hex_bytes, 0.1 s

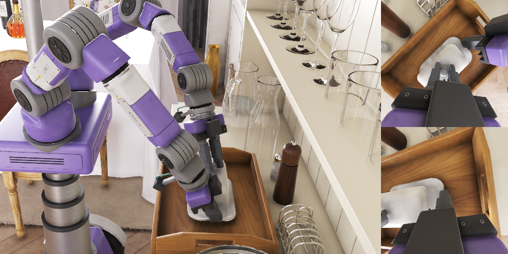R 93 656 787, 43 89 16, 0 17 -98, 0. L 88 588 902, 26 90 -35, -81 0 -59, 23. Camera 698, 2 47 88, 100 -5 0

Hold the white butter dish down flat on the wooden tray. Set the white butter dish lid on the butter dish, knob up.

800800800800800800FF7800800800800800800FFF
